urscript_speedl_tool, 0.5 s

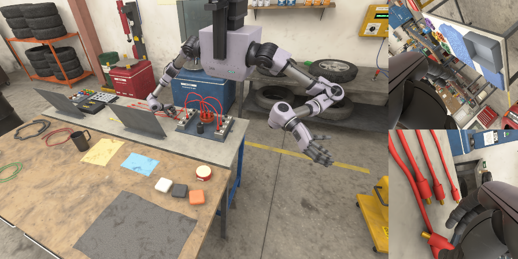R -255 971 1468, 60 78 -15, 27 -3 96, 30, tips 15 25 124, 22 69 126, 5 69 125, -11 40 66, -27 38 59. L 461 573 561, 92 18 -34, 38 -30 87, 96, tips 15 12 123, 26 -105 124, 5 -106 125, -16 -106 122, -40 -102 103. Base. Camera 1019, -5 61 79, 100 8 0

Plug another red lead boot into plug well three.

speedl(in_tool([0.012, -0.002, 0.035, 0.00, 0.00, 0.00]), a=5) # right
rq_move(176) # right
set_thumb([0.000, 0.000, 0.000]) # right
set_index([0.000, 0.000, 0.000]) # right
set_middle([0.000, 0.000, 0.000]) # right
set_ring([0.000, 0.000, 0.000]) # right
set_little([0.000, 0.000, 0.000]) # right
speedl(in_tool([0.000, 0.000, 0.000, 0.00, 0.00, 0.00]), a=5) # left
rq_move(0) # left
set_thumb([0.000, 0.000, 0.000]) # left
set_index([0.000, 0.000, 0.000]) # left
set_middle([0.000, 0.000, 0.000]) # left
set_ring([0.000, 0.000, 0.000]) # left
set_little([0.000, 0.000, 0.000]) # left
set_base([0.000, 0.000, 0.000])
